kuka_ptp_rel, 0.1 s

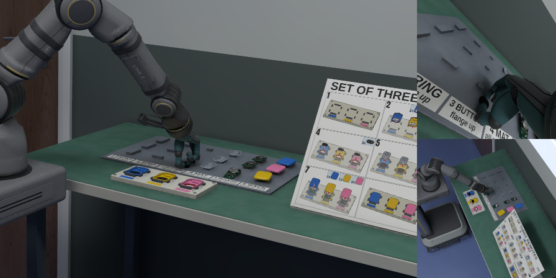R joints 68 34 31 112 31 8 -65, 455 -245 -1, 0 0 -100, 99 -16 0, 6, tips 15 25 90, 15 51 92, 5 37 62. Torso joints 485. Base. Camera -993 -1041 503, 86 44 -25, 47 -88 6

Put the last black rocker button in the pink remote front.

GRIP(1.8)
